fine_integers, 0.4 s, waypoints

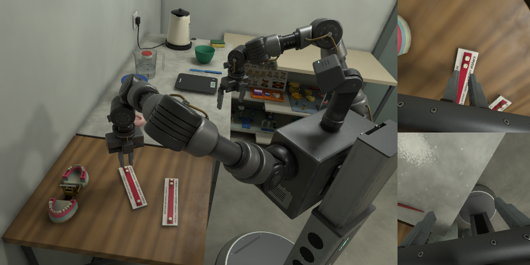R 453 60 121, 0 0 -100, 0 -100 0, 110. L 386 565 67, 0 0 -100, -18 -98 0, 18. Base. Camera -296 838 774, 61 -51 -61, -58 -81 10
45282,6010,12082,31413,0,-4,11000,38598,56540,6676,-31266,2834,-40,1836,0,0,0

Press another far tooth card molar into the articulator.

45280,6032,12078,31417,0,3,11000,38635,56335,5763,-31304,2724,38,1836,0,-5,-4
